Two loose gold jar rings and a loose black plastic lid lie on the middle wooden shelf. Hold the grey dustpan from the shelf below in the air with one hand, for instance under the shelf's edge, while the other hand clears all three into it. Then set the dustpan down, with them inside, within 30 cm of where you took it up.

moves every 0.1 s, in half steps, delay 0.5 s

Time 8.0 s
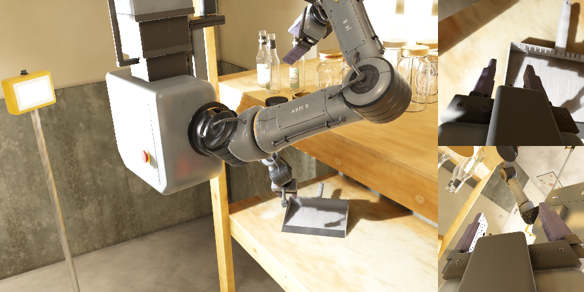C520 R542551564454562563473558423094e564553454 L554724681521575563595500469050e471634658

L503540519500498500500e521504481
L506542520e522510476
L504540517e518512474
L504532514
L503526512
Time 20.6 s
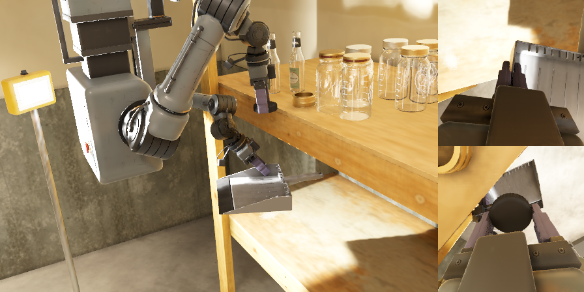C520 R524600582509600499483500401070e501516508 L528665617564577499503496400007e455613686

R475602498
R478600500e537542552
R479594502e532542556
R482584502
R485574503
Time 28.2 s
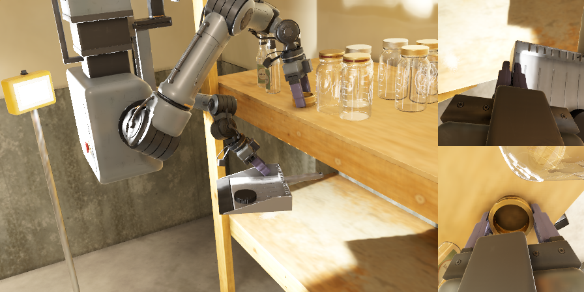C520 R557599594522597491460500408070e503521535 L528665617564577499503496400007e455613686

R428504449501464502500
R435536452498464501500
R444568462498468501500e535526434
R456590474499474503500e552538456
R470600484499480503500
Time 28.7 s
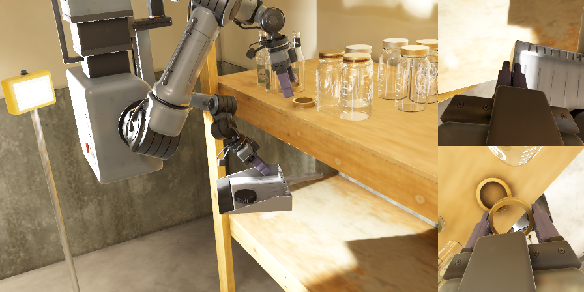C520 R544588587523597494476500403070e497514524 L528665617564577499503496400007e455613686

R478604493500484500500
R484606498500488500500
R491606501500490500500
R496608505e544536538
R496606508503494501500e542540546
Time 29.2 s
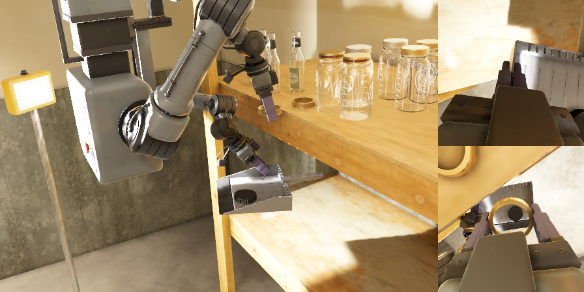C520 R529604576523597501506499400070e501517503 L528665617564577499503496400007e455613686

R497604509e542546549
R499600510500496500500
R502590511
R502576511
R504564509
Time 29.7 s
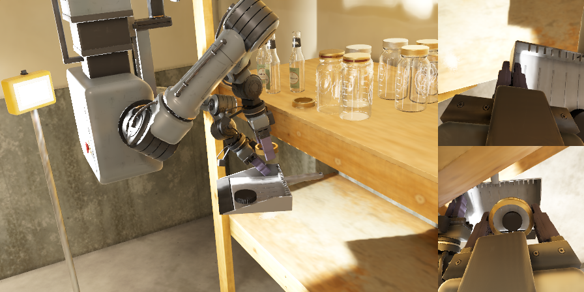C520 R525634577523597503515499401070e514527510 L528665617564577499503496400007e455613686

R503552508
R503538505
R502526503500500500524
R501512502
hold
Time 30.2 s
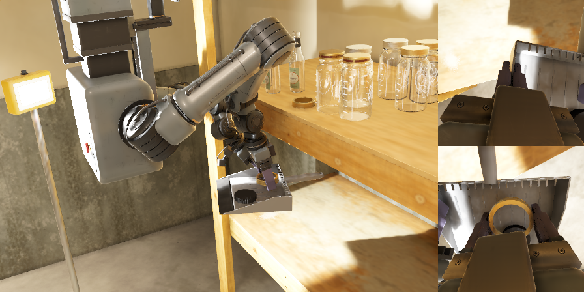C520 R525659579522597503517499402070e524540523 L528665617564577499503496400007e455613686

hold
hold
R500500500
hold
hold
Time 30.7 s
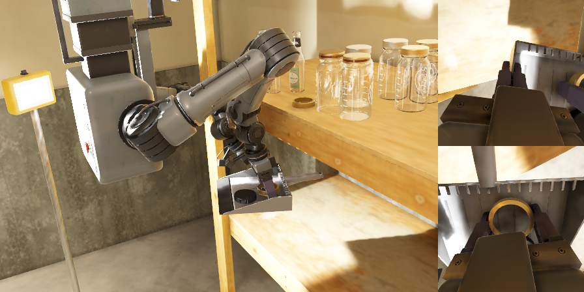C520 R526667580522597503517499402075e528547528 L528665617564577499503496400007e455613686

R498476497
R497450492
R497424485500504500500e473444458
R496406479500506500500e463436448
R494396476500510500500e459438438
R494394473500514500500e454444434
R497394473500518500500e453450435
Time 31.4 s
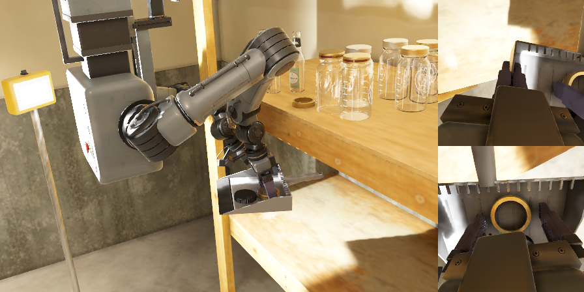C520 R526665580522597503517499402094e527546527 L528665617564577499503496400007e455613686

R500394471500520500500e451456439
R504392473500524500500e450460446
R506392477500528500500e451464458
R515392486500532500500e451468477
R525394498499534498500
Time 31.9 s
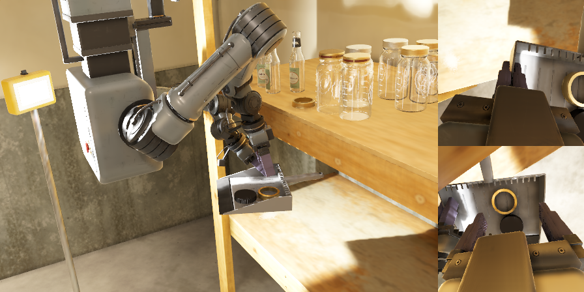C520 R524639574523597502510500400094e517530512 L528665617564577499503496400007e455613686

R537402516497534499500
R549414535500532500500
R560432554500526500500
R565448570499518498500e485486601
R566464579499512498500e476490614
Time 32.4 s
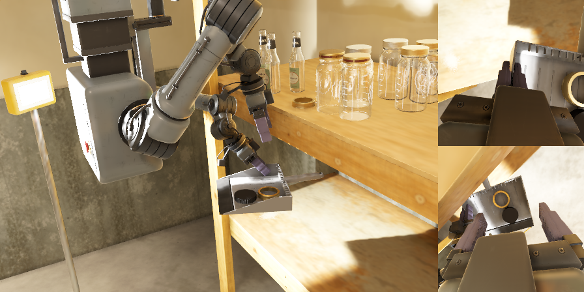C520 R526609568523597497486501401094e503519498 L528665617564577499503496400007e455612686

R564476580500508500500e478502612
R554486568
R541492552
R523496528501500497500
R508500509
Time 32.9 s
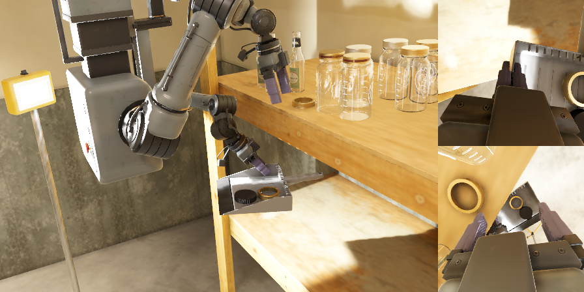C520 R539587579521597491460500408094e497513515 L528665617564577499503497400007e455612686

hold
hold
R509518496
R521534491
R519544490498500501500
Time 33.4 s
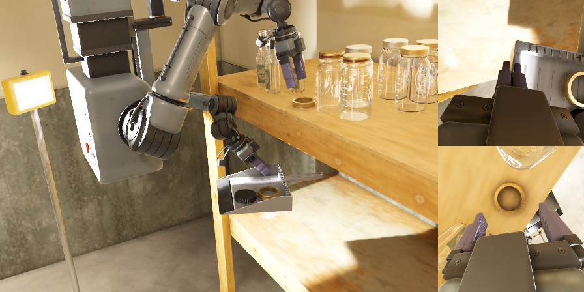C520 R552583595521597490456500410094e494515538 L528665617564577499503497400007e455613686

R514546493
R508542497
R503534498
R502528499
R502522499
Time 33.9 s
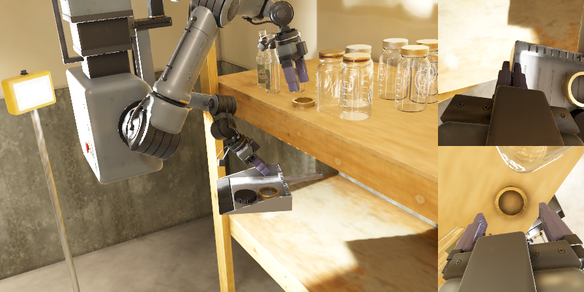C520 R554587594522597490456501410094e497517536 L528665617564577499503496400007e455613686

hold
R500502500
hold
R500500500500500500469
hold
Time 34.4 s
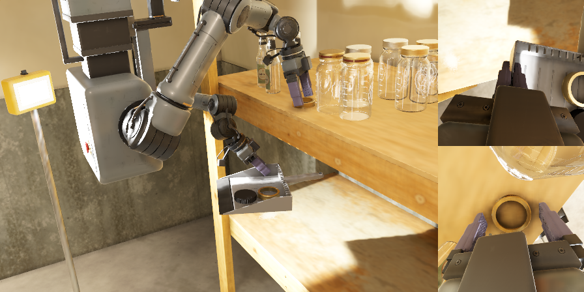C520 R556598593521597489456500410094e502520535 L528665617564577499503496400007e455613686

hold
hold
hold
hold
hold
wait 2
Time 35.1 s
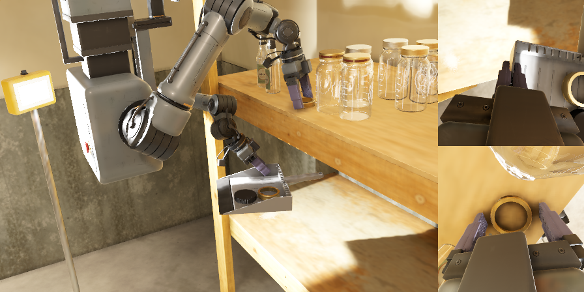C520 R556599593521597489456500410094e503520535 L528665617564577499503496400007e455613686

hold
R491488501500498500500
R479474497500494500500
R465462487500488500500
R453458476500480500500
R443462464500472500500
R437476455500466500500
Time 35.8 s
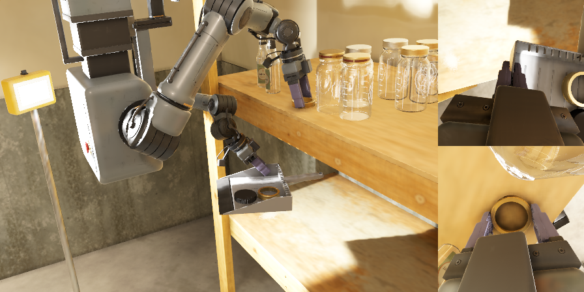C520 R556599593521597489456500410069e503520535 L528665617564577499503496400007e455613686

R439498454498464501500
R444522458498464501500e508504421
R448552465500466500500e534522428
R456578469501468502500
R465594480499474503500e550538467
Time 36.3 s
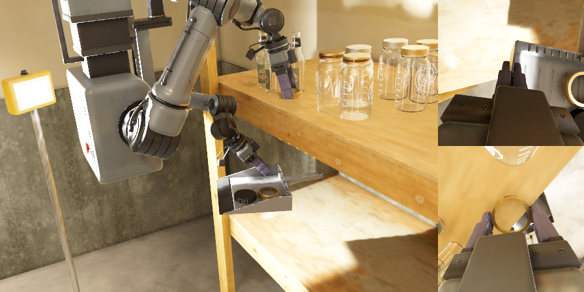C520 R544589587524597494474500403069e496513524 L528665617564577499503496400007e455613686

R475600490498480501500e558544490
R483604497500484500500
R489604502500488500500
R493606504500492500500
R496604508502494499500
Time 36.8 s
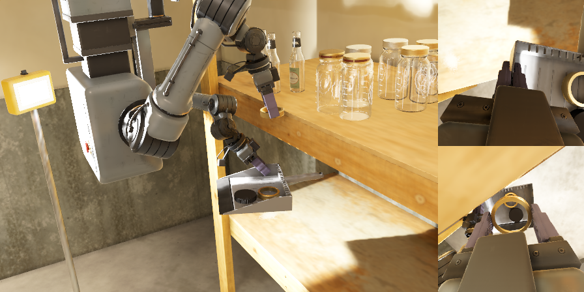C520 R530602576524597502506500400069e500516503 L528665617564577499503496400007e455612686

R498602508502494499500e541542545
R502598511e536544548
R503586512501498502500e532546546
R502574511
R503562508500498500500
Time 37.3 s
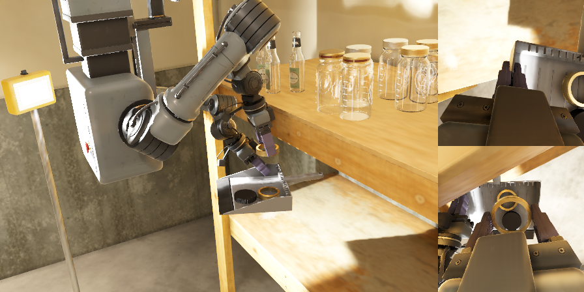C520 R526631576524597504518499402069e514527507 L528665617564577499503496400007e455612686

R503550508
R503536505
R502524503500500500525
R501514502
hold
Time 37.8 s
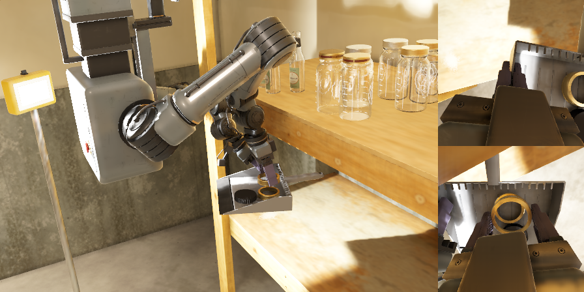C520 R526655579523597505521500402069e524540519 L528665617564577499503496400007e455612686

hold
hold
hold
hold
hold
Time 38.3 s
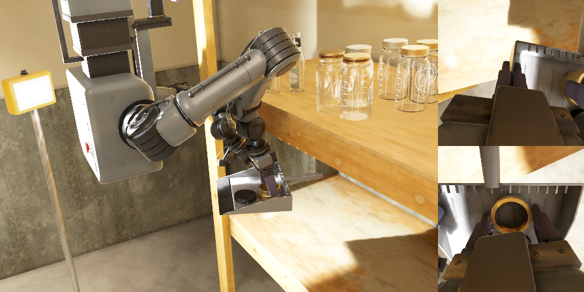C520 R527663580523597505522500402075e528546524 L528665617564577499503497400007e455612686

R500492500 L501510504497498499500
R500484500 L501524509497496499500
R497478499 L499538517498494501500
R497476499 L502546525498490501500e479516509
R494476499497500499500 L503556537497484499500e473518510
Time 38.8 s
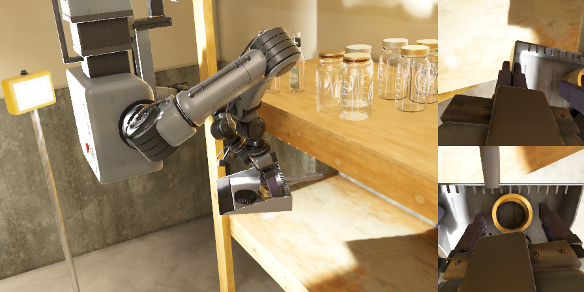C520 R527663580523597505522500402094e528546524 L528665617564577499503496400007e455612686

R493474497 L504566546497480499500e469524508
R491476497496498501500 L503576555497476499500e469522508
R491478497 L507580562497472499500
R488480496496498501500 L511580567497470499500
R487482494494500502500 L512580566497470499500e489520495
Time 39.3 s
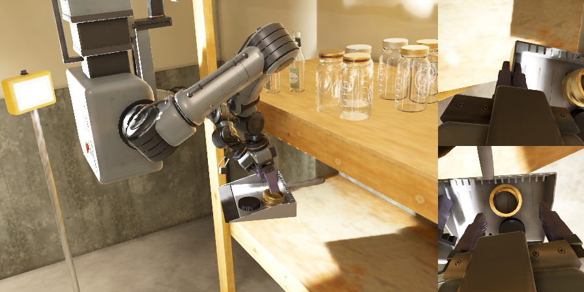C520 R526658580523597505522500402094e526543522 L529675621564577504510497401007e452616687

R485484495494500502500 L514580565497470499500e500518488
R484486494494498502500 L517578566499468498500e505522482
R483490492494498502500 L522580562499468498500e511526473
R480492492492498503500 L530576560497468499500e519530464
R478492493492498503500 L542566554497472499500
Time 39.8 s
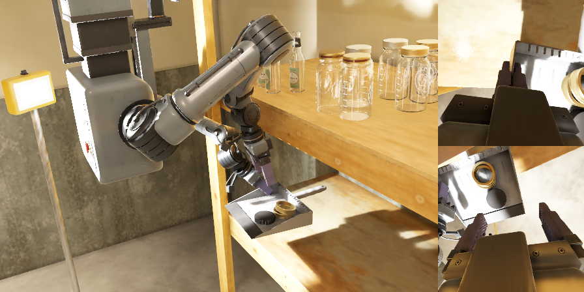C520 R523652579523597501523496403094e523538522 L531697638561577520536496407007e445623688

R478494493491498501500 L552556547498474497500
R481498493492498503500 L545548547498474497500
R488500496 L534538552498476497500
R494500499498500501500 L522534552499478498500
L512534547499480498500
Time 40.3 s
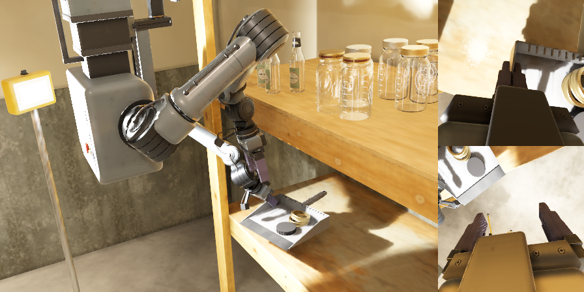C520 R518648577521598495525490404094e521535524 L537719656551577539563497422007e448630682

L506532539498484497500
L501530531498488497500
L502524521499492498500
R500500500 L502520513499494498500
L502514506
